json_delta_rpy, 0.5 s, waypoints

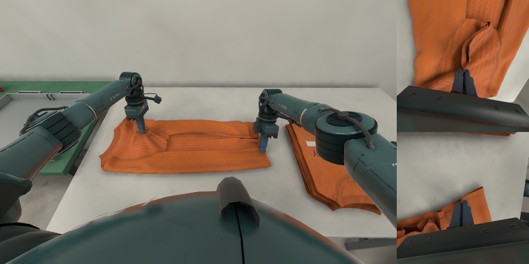R 520 -176 824, -44 -8 -90, -88 -15 45, 3. L 514 330 846, -30 -7 -95, -95 -9 31, 4. Base. Head 10 50. Camera 105 13 1379, 63 11 -77, 17 -98 0

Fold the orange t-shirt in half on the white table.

{"right": {"position": {"x": 2.0, "y": -0.4, "z": -3.7}, "rotation": {"roll": 0.1, "pitch": -0.5, "yaw": 0.0}, "grip": 0.15}, "left": {"position": {"x": 15.3, "y": 4.8, "z": -7.1}, "rotation": {"roll": -0.1, "pitch": 0.1, "yaw": -0.5}, "grip": 0.15}, "base": {"forward": -0.1, "left": 0.0, "turn_left": 0.0}}
